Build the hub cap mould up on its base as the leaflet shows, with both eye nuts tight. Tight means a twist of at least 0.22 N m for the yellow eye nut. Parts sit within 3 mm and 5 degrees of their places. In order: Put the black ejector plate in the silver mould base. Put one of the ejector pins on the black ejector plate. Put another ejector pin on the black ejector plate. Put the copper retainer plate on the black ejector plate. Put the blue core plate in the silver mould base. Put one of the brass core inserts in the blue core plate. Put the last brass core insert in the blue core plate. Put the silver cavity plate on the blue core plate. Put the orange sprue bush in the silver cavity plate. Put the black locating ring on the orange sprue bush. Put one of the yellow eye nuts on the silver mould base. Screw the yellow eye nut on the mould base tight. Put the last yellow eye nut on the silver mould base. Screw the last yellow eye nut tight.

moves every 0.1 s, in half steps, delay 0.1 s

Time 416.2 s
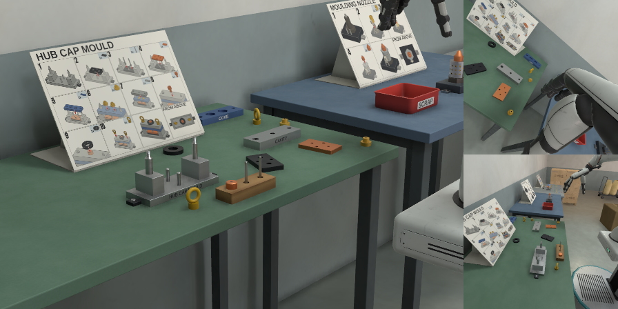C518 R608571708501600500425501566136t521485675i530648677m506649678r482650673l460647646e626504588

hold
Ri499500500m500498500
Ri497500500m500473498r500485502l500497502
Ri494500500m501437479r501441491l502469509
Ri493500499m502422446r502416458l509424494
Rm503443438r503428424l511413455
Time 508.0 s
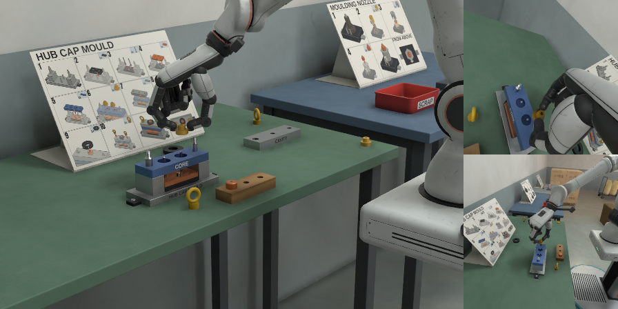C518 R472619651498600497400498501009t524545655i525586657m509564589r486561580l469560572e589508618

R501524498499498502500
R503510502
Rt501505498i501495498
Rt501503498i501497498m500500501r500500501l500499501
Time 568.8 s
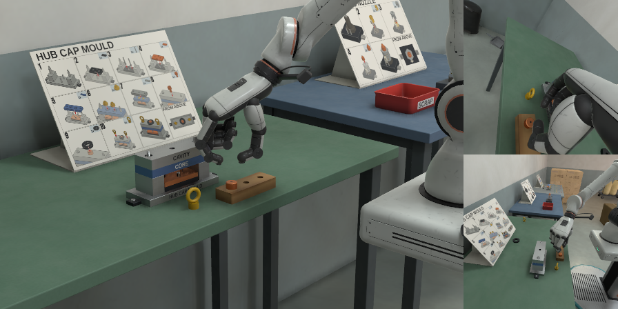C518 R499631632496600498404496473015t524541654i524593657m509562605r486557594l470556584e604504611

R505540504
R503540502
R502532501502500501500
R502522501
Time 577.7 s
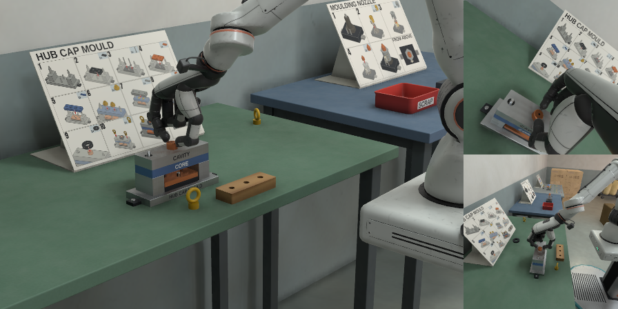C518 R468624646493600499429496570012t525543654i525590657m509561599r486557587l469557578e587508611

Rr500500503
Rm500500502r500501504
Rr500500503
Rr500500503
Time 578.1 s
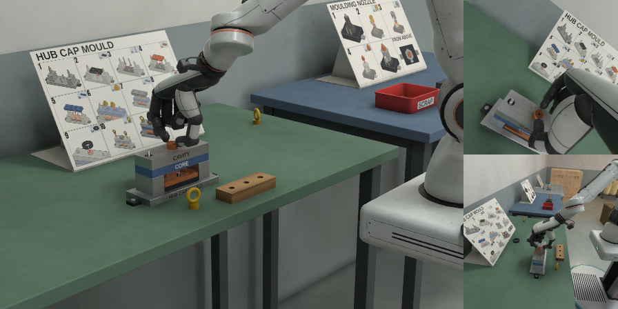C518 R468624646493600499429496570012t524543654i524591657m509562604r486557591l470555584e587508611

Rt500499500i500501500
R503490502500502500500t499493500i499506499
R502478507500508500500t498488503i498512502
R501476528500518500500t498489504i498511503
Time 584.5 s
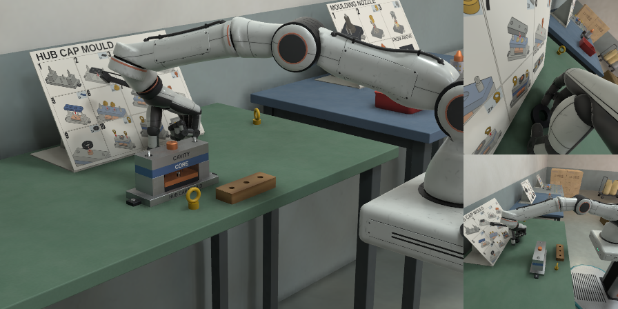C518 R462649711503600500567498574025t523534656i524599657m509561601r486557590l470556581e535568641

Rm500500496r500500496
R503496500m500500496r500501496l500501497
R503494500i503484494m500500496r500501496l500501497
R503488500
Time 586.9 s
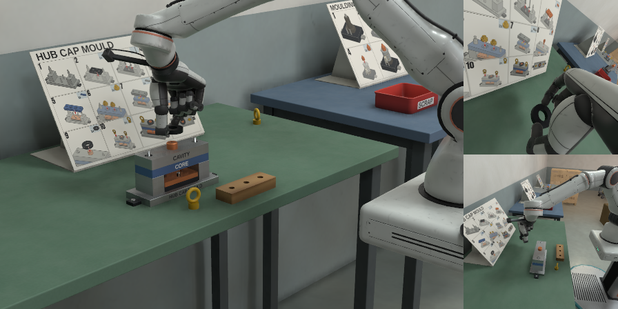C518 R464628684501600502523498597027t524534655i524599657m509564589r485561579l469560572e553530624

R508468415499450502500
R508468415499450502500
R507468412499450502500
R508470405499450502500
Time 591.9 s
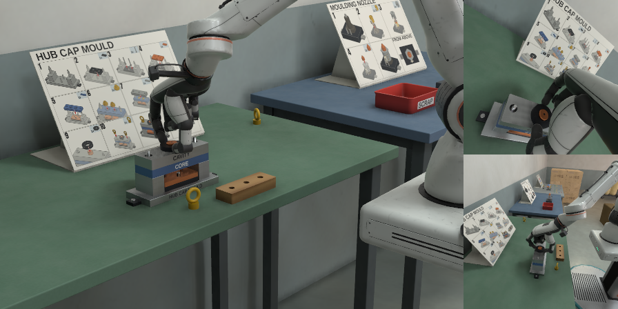C518 R467625644499600502449497586031t524531655i523602658m509564589r485561579l469560572e579511609

Rt498496506m500499508r501495507l502496506
Rt501495505i499501502m500500509r500498508l501499505
R504504501t497494504m500500508r500500505l500500505
R504496501t499494503i500499499m500499507r500500506l500500504
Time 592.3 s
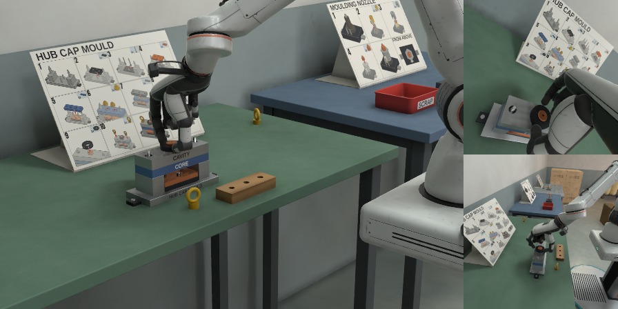C518 R467624644498600502449497586032t523531660i521606665m509563598r486557587l470556578e579510609

R506488499t496495500r500500503
R503480500t498498500r500500503l501500502
R502476501t500501500m500500501r500500502l501500502
R502486501
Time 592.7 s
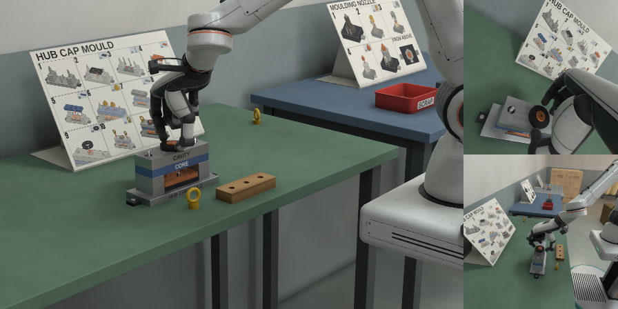C518 R467622644499600502449497586035t520527662i522605664m509562605r486557592l469556582e580510609

R503494500t501501500l500499501
Rl500499501
hold
R503496500t501503494i501497494
R504490498t502509493i502492493
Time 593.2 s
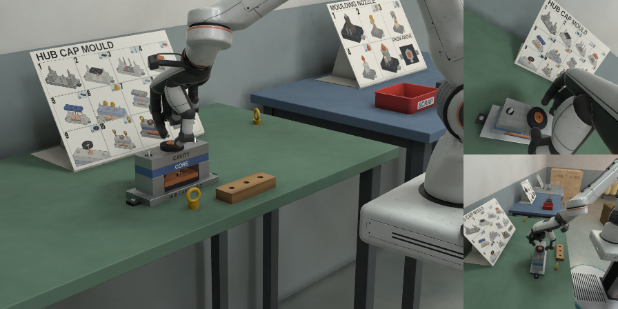C518 R467620644499600503449497586034t521528662i522605664m509562605r486557594l469555584e581510609

R509484489499498502500t502511493i502489494
R520486468498496506500t502510497i502490498
R533494447497496510500
R542506433494496511500
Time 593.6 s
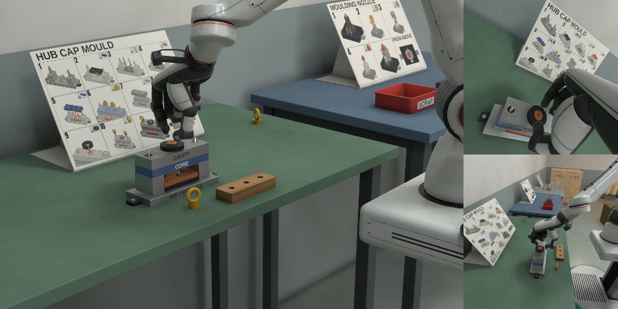C518 R469618641497600502448497585018t523539655i524594657m509562605r486557594l469555585e585508608

R542516426492494514500t501502500i500498500
R541526431492494514500t500501499i500496498m500500499r500500499l501500499
R538538438492494514500t500498500i500499500m499500500r500500501l501500500
R525548461493494509500t500499500i500499500r499500500
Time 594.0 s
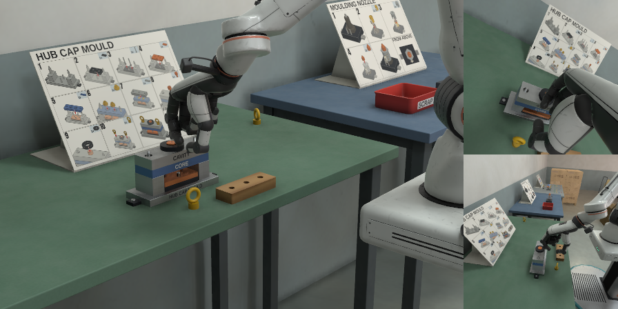C518 R477621625486599497445495583012t525542654i525590656m509562605r486557594l470555584e596505606

R512550484494496505500t501505498i501495498m500500498r500500497l500501498
R505540496495498504500t500502500i500501500m500500501r500500499l500500501
R504524501r500500501l500500501
Rr500500502
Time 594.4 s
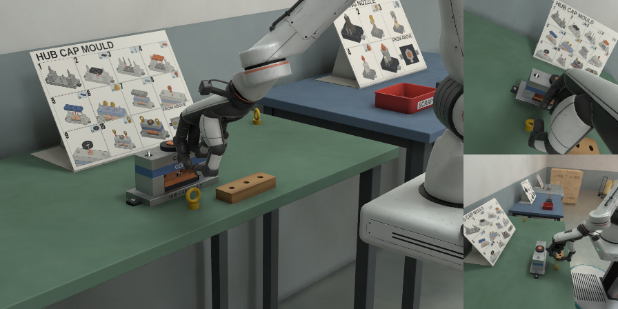C518 R480631619481598492443495582009t525544653i525587655m509561604r486557592l470556583e595505605

hold
hold
hold
R502508501
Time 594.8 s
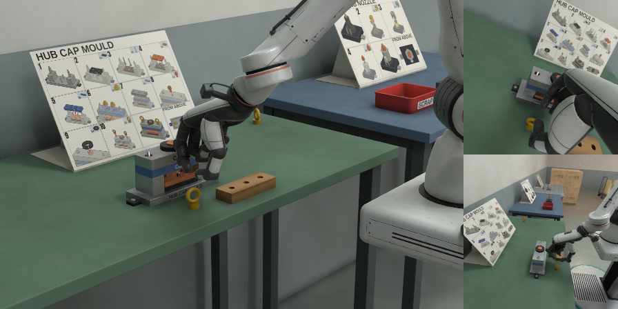C518 R480633620481598492443496582012t524543654i525590656m509562606r486557594l469555585e595506605

R502520501499500502500
R502538501
R503550502
R503550500
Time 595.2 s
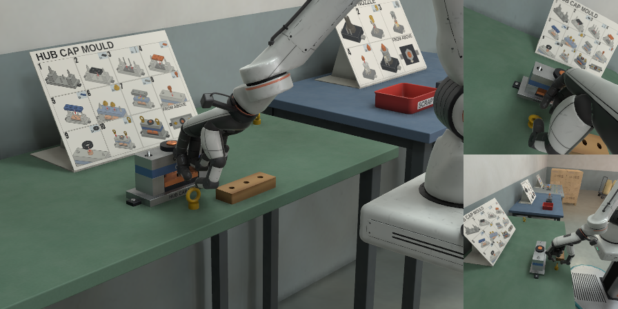C518 R480639620481598491443496582012t524543654i525590656m509562606r486557594l469555585e591506605

R503540500
R502526501
R502516501
R502506501
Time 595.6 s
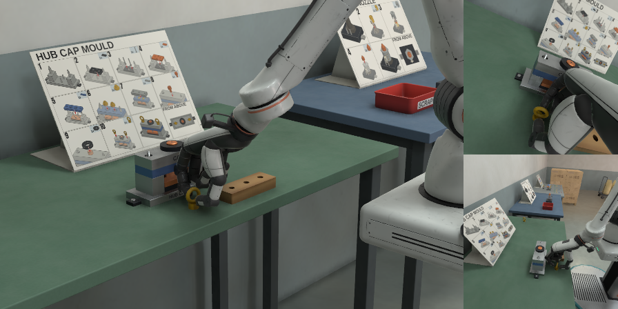C518 R480647620481598491443496582012t524543654i525590656m509562606r486557594l469555585e584509605

hold
hold
Rt500504500i500498500
Rt500506500i500496500
Ri500496500
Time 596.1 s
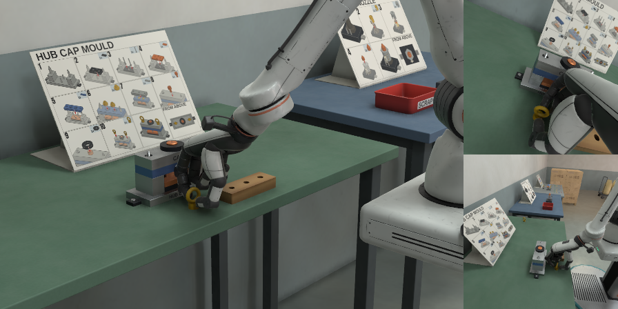C518 R480648620480598491443496582010t524544654i525590656m509562606r486557594l469555585e583509605

Ri500495500
Rt500497500i500495500
Ri500495500
Ri501495500
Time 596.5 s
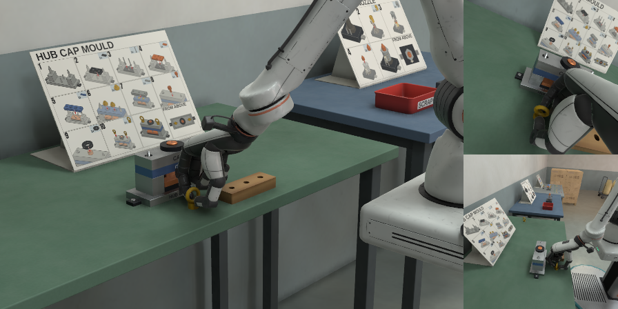C518 R480648620480598491443496582005t524547654i525585657m509561605r486557594l469555585e583509605

Rt500501500i500499500
Rt500504499i500498498m500500499r500500499l501500499
Rt501507499i501496498m500500496r500500496l501500496
Rt501506498i501495498m500499495
Rt501506498m500500495r500500496l501501496
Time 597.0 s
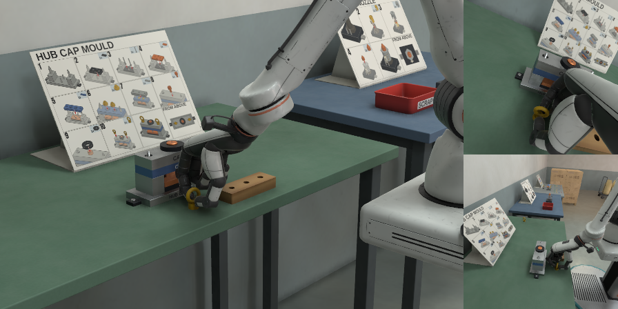C518 R480648620480598491443496582004t524547654i526582656m509561604r486557593l470556584e583509605

Rt501507498i501493497m500500495r500500496l501501496
R503496500m500500495r500500496
R503490500m500500496r500501496l500501497
R502486501m500500496r500501496l500501497
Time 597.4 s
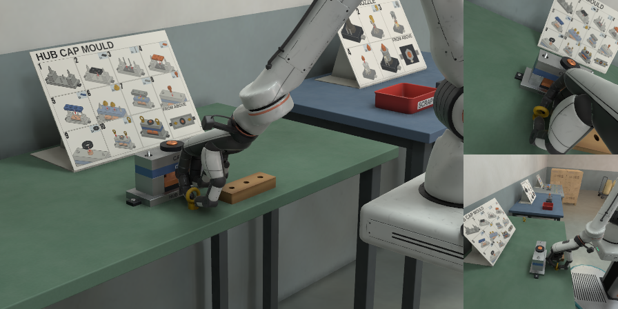C518 R480647620480598491443496582003t525547655i526582657m509561597r486557587l470557578e583509605

R502482501t500507497m500500496r500501496l500501497
R502476501m500500496r500501496l500501497
R503470500m500501497l500501497
R503470500m500501497r499502498
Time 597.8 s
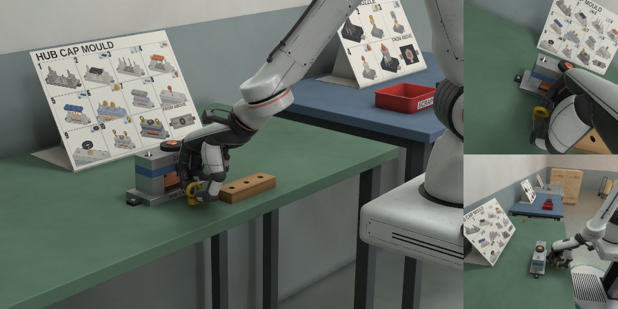C518 R480644620480598491443496582003t524547655i526582657m509561592r486558582l470558575e586508605

R502474501
R502484501t501507497m500502498r499502499l500501499
hold
Ri501494497r500502499
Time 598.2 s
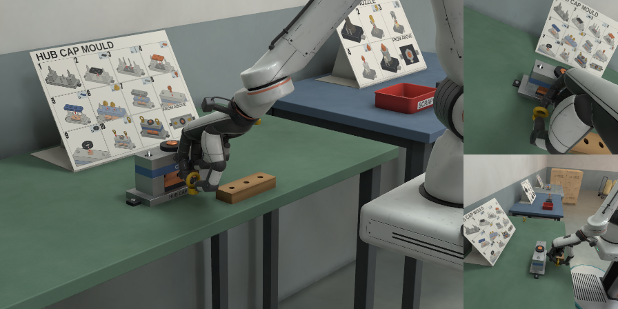C518 R480639620480598492443496582004t524547655i526582657m509563589r486560580l469559573e590507605

hold
R502496501
R502486501
R502474501500498500500
R502454504500494500500
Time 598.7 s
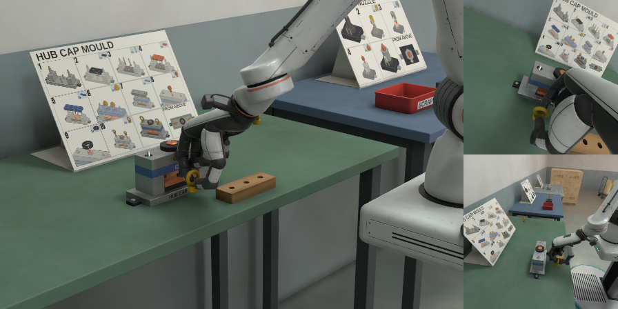C518 R480637620480598491443496582005t524547655i526582657m509564589r486561580l469560572e591506605

R502438514498490499500
R502430537497486500500
R502436562496484499500
R501454574497484498500
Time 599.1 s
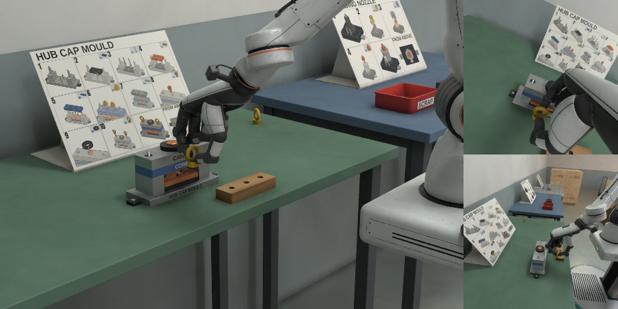C518 R480624625481598489436497577005t524547655i526582657m509564589r486561580l469560572e601504606

R500470578498486499500
R501482574498488499500
R502486570500488500500
R502490565500490500500
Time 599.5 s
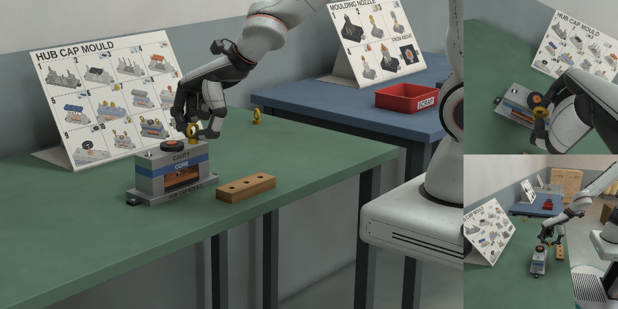C518 R479618641484598485428499570005t524547655i526582657m509564589r486561580l469560572e603504609

R502492562499490502500
R501496554499492502500
R502500547500494500500
R504508531
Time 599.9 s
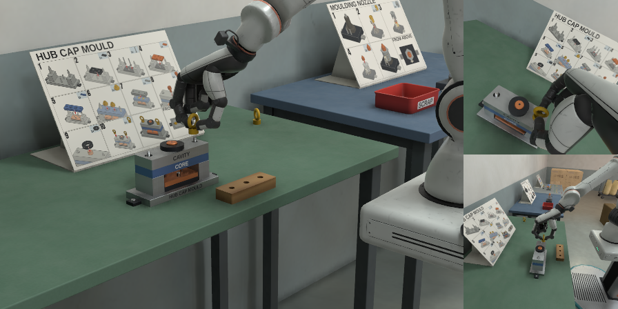C518 R479617654485597482423500564005t524547655i526582657m509564589r486561580l469560572e600505612

R504512518502498501500
R504510505
hold
hold
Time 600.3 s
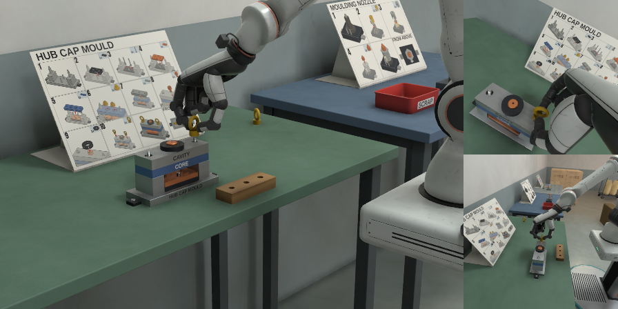C518 R479620657486597483422500563005t524547655i526582657m509564589r486561580l469560572e598505614

hold
R502498501
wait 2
R504500501
R504502501
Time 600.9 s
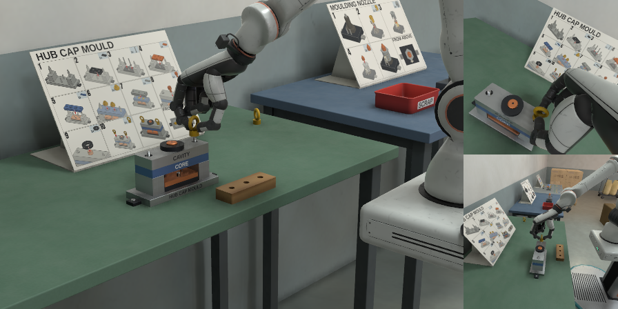C518 R479620657486597483423500563005t524547655i526582657m509564589r486561580l469560572e598505614

R504502501
R502502501
R500502503t502507496
R500502503
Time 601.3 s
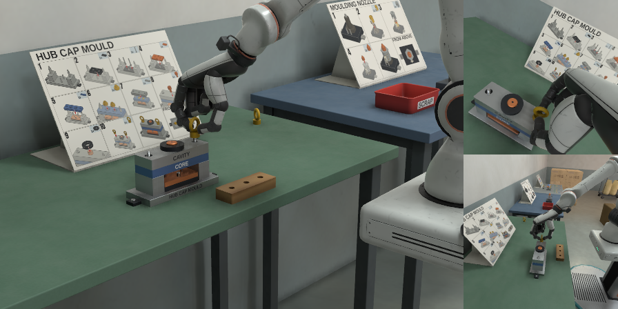C518 R479621658486597483423500563005t524547655i526582657m509564589r486561580l469560572e597505614

R502502501
R503502500
R503504500
R503506500
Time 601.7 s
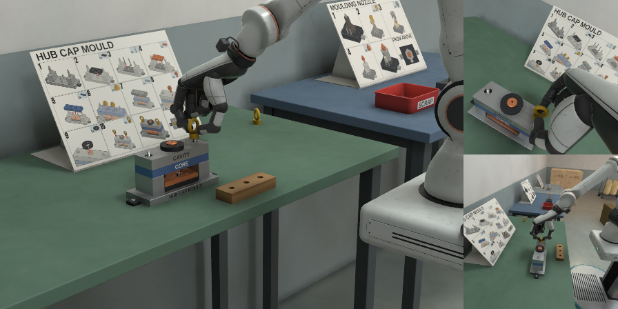C518 R479622658486597483423500563005t525547655i526583657m509564589r486561580l469560572e597505614

R503506500
hold
R502498501
hold
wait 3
